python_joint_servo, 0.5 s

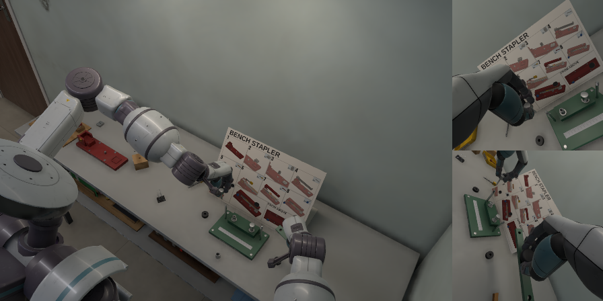R joints 114 95 -84 119 90 -44 -23, 626 -481 189, 27 -14 -95, 74 67 11, 28, tips 21 33 153, 34 82 154, 9 81 154. L joints 135 16 -106 113 57 -79 102, 671 -147 176, 7 -1 -100, -100 4 -7, 9, tips 21 -43 153, 33 -71 155, 8 -73 154. Torso joints 393. Base. Camera -37 -653 1250, 58 40 -71, 58 -82 1
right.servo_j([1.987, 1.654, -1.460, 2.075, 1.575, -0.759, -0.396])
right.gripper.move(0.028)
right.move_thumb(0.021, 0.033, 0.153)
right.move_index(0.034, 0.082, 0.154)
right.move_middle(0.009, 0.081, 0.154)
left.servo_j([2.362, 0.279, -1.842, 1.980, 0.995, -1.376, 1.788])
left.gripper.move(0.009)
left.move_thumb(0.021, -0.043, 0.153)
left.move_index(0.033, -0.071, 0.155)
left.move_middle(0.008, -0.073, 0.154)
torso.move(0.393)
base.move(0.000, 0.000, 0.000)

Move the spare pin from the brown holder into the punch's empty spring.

right.servo_j([1.988, 1.656, -1.458, 2.078, 1.575, -0.760, -0.395])
right.gripper.move(0.013)
right.move_thumb(0.023, 0.064, 0.142)
right.move_index(0.032, 0.066, 0.149)
right.move_middle(0.009, 0.067, 0.149)
left.servo_j([2.298, 0.131, -1.847, 1.837, 1.027, -1.383, 1.806])
left.gripper.move(0.000)
left.move_thumb(0.023, -0.059, 0.148)
left.move_index(0.032, -0.064, 0.152)
left.move_middle(0.008, -0.066, 0.151)
